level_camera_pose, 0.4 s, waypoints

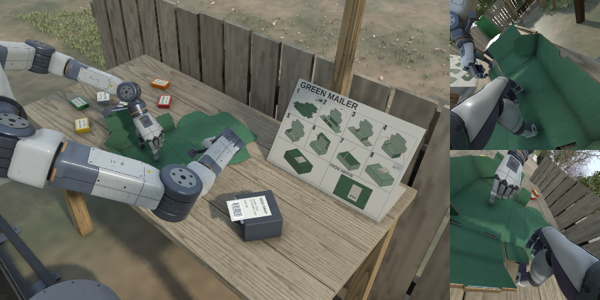R -52 913 1024, -4 99 11, -34 -12 93, 22, tips 16 20 106, 17 71 108, 6 43 74, -10 40 66, -21 39 60. L -270 939 1117, 2 100 0, -64 2 77, 53, tips 16 2 124, 16 -90 126, 6 -44 72, -10 -41 64, -21 -39 59. Base. Camera 956, 0 64 77, 100 1 0
R487728506496599511466488593022t500500500i500500500m500500500r500500500l500500500 L433735529502600500436502577053t500500500i500500500m500500500r500500500l500500500 B500500500

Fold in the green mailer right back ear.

R480724516495599513466486593013t503509497i500499500 L432741530500600500436500577052t499498500i499497500
